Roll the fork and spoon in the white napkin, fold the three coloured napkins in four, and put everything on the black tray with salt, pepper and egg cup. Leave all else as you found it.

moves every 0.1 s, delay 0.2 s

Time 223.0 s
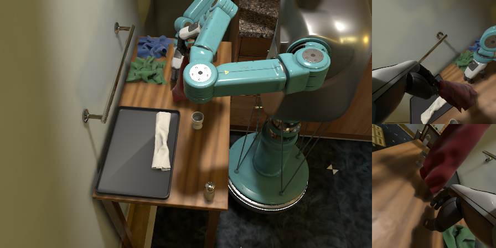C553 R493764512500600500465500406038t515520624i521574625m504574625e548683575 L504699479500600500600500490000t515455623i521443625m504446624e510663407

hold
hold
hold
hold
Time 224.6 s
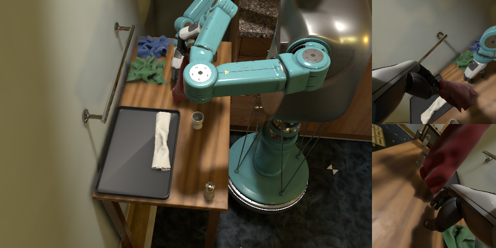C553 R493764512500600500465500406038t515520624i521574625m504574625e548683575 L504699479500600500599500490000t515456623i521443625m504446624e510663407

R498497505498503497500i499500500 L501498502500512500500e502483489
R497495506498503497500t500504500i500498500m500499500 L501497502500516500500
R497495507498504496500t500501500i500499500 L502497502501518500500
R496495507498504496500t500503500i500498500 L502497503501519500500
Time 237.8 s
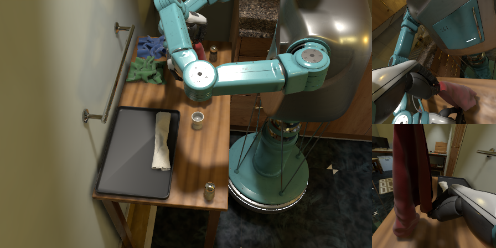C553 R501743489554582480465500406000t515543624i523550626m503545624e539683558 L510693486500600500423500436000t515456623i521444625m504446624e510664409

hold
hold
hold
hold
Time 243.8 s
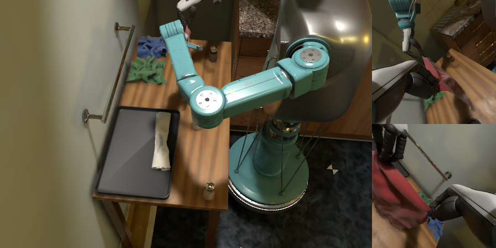C553 R501708531500600500400500492000t516545624i523551626m503543624e563639592 L497708481500600501490501401000t515455623i521443626m504444625e515670390

hold
hold
hold
hold
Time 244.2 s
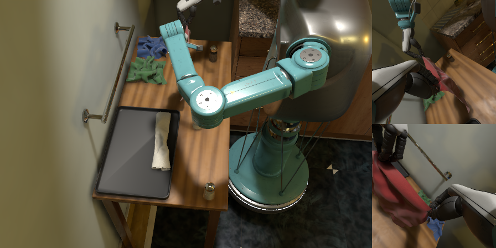C553 R501708531500600500400500492000t516545624i523551626m503543624e563639592 L497708481500600501490501401000t515455623i522443626m504444625e515670390

hold
hold
hold
R500501502
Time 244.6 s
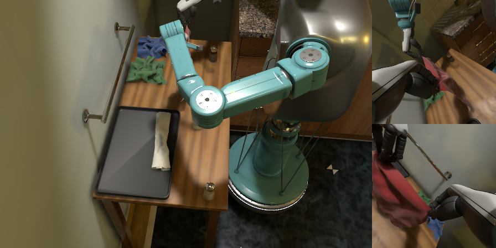C553 R501708531500600500400500492000t516545624i523551626m503543624e563639592 L497708481500600501490501401000t515455623i522443626m504444625e515670390

hold
hold
hold
hold
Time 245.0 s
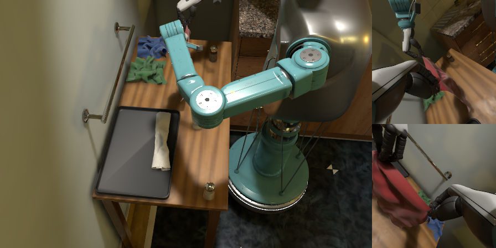C553 R501708531500600500400500492000t516545624i523551626m503543624e563639592 L497708481500600501490501401000t515455623i522443626m504444625e515670390

R499502501 L498503498
R498503501 L497506498
R496505500 L496510498
R495507500 L495513499
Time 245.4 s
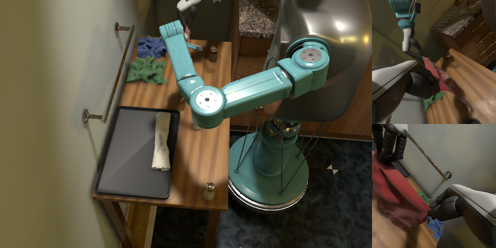C553 R501708530500600500400500492000t516545624i523551626m503543624e563639592 L496709481500600501490501401000t515455623i522443626m504444625e515670390

R494509499 L493517499499499500500
R493509499 L492519499
R494510499e495502497 L494520499499500501500
R497511499499500499500 L497519499
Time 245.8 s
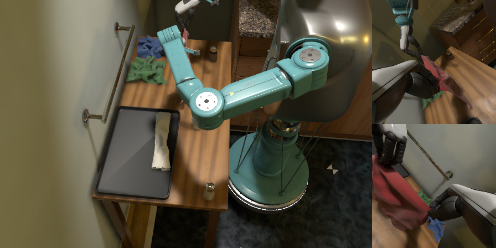C553 R499711530500600500400500492000t516545624i523551626m503543624e561640591 L494714481500600500491500400000t515455623i522443626m504445625e515672390

R502511499 L502518499
R506512499500500498500 L506517498499500500500
R511513499 L511516497
R514514499500500498500 L514514497e503503494
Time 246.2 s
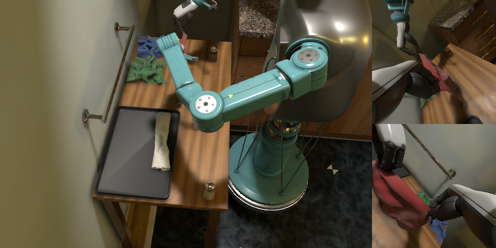C553 R498715529501600500400501492000t516545624i523551626m503543624e559642590 L494722481500600500491500400000t515455623i522443626m504445625e515676391

R516514499500500497500 L516514497
R517514499500500497500 L517515497
R517515499500500497500 L517515497
R517515500500500497500 L517514497
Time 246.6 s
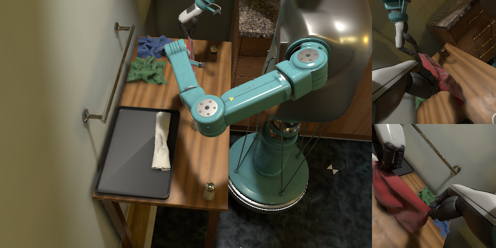C553 R504720528504600500400504492000t516545624i523551626m503543624e559644591 L499727480499600500491500400000t515455623i522443626m504445625e517678389

R516514500500500497500e501506502 L516514497
R517514499500499497500e501505502 L516514497
R517514499e501506502 L516514497
R517514500500500498500 L517515497
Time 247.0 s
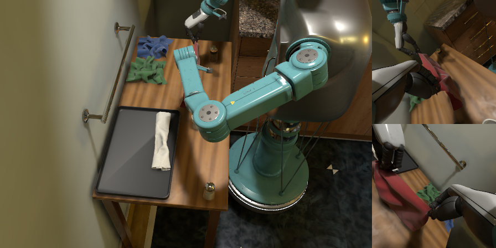C553 R511726528508600500401508493000t516545624i523552626m503543624e559647591 L506733479499600500491500400000t515455623i522443626m504445625e519681387

R517514499500500497500 L517514497
R517514499500500497500 L517514497
R517514499500500497500 L517514497
R517514499500500497500 L517514497
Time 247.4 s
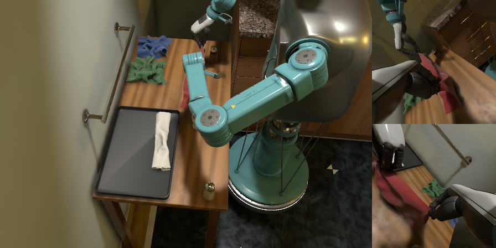C553 R519732527511599501401511492000t516545624i523552626m503543624e559651592 L514739479499600500491500400000t515455623i522443626m504445625e521685384

R517514499500500497500 L516514497
R517514499 L516514497
R517514499500500498500 L517515497
R517514500500500497500e504516504 L517514497
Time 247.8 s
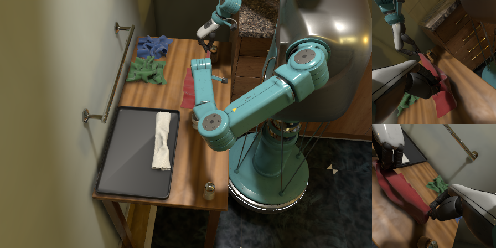C553 R525737526514599501401514493000t516546624i523552626m503543624e559654592 L520744478500600500491500400000t515455623i522443626m504445625e522688383

R516513500500499497500e505516504 L515513497
R513511500 L513511497
R510508500500500498500 L509509498
R507506500 L505506498
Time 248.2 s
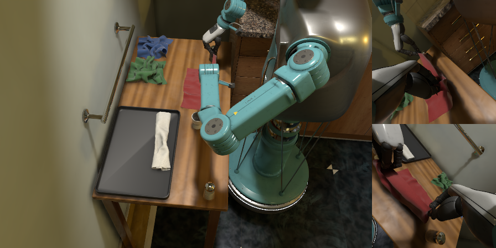C553 R531742526516599501402516492000t516546624i524552626m503543624e560660593 L527749477500600500491500400000t515455623i522443626m504445625e525691382

L503503498
hold
hold
hold
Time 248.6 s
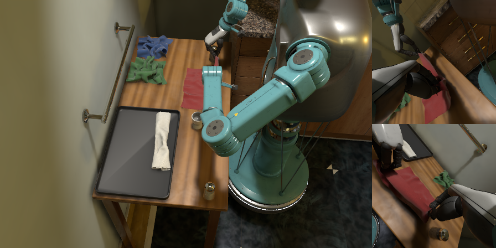C553 R533744525517598501402517493000t516546624i524552626m503543624e560662593 L529751477500600500491500400000t515455623i522443626m504445625e526693382

hold
R499502501 L498502499
R497503502 L495502500
R493504502 L492502501
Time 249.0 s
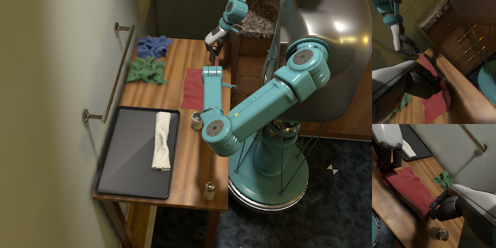C553 R533744525517598501402517493000t516546624i524552626m503543624e560662593 L529751477500600500491500400000t515455623i522443626m504445625e526693382

R490505503 L489503503
R487506504501499500500 L487504504e494496506
R485507504 L485504504
R484508504 L484504504500501500500
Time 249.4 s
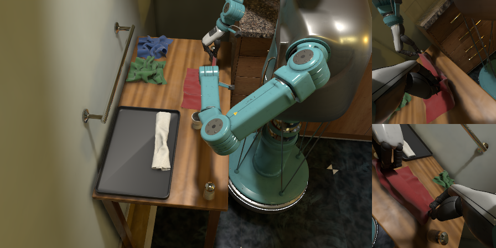C553 R530745526517598501402517492000t516546624i524552626m503543624e560662593 L526752478500600500491500400000t515455623i522443626m504445625e525693383

R485508503 L484505504
R485509504 L485506504
R485509504 L486507503t502483492i498516493m500506496
R485510503e495501496 L486507503t501490496i499511496m500504498
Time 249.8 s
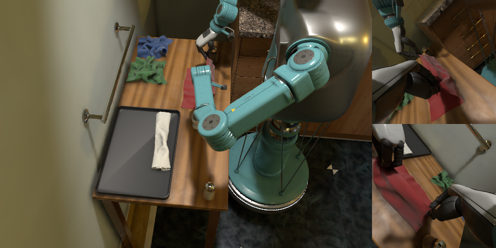C553 R523748528517598502402517492000t516546624i523552626m503543624e558663592 L519754480500600500490500401000t515455622i522443626m504446625e523692386

R486510503e494502494 L486507503t501494498i499509497m500503499
R486510503e495502495 L486508503
R486511504 L486508504
R487511504 L487508503
